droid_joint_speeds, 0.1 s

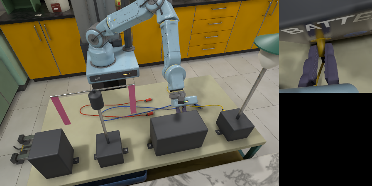R joints -61 56 -40 100 131 5 93, 629 306 48, 69 1 -73, 1 -100 0, 12. Torso joints 542. Base. Camera 1054 59 631, -72 12 -68, 20 98 -3

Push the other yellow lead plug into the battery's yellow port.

[0.00, 0.00, 0.00, 0.00, 0.00, 0.00, 0.00, 0.99, 0.000, 0.000, 0.000, 0.00]
